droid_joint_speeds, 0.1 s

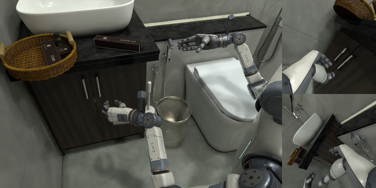R joints 4 52 44 111 -86 71 -112, 431 -327 695, 43 89 -15, 88 -45 -16, 96, tips 15 -12 123, 21 106 124, 4 106 125, -13 107 122, -28 104 102. L joints 41 15 -44 97 -16 -63 129, 622 23 540, 73 -59 -33, -63 -77 -1, 22, tips 15 -29 125, 21 -66 126, 4 -66 125, -13 -66 122, -28 -67 110. Torso joints 85. Camera 206 490 1165, 37 -63 -68, -86 -50 0

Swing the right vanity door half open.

[0.00, -0.01, 0.00, 0.00, 0.00, 0.00, -0.01, 0.00, 0.000, 0.000, 0.000, 0.000, 0.000, 0.000, 0.000, 0.000, 0.000, 0.000, 0.000, 0.000, 0.000, 0.000, 0.000, 0.57, -0.05, -0.12, -1.16, 0.72, 1.13, -0.37, 0.65, 0.000, 0.000, 0.000, 0.000, 0.000, 0.000, 0.000, 0.000, 0.000, 0.000, -0.019, 0.002, 0.004, -0.016, -0.003, 0.002]
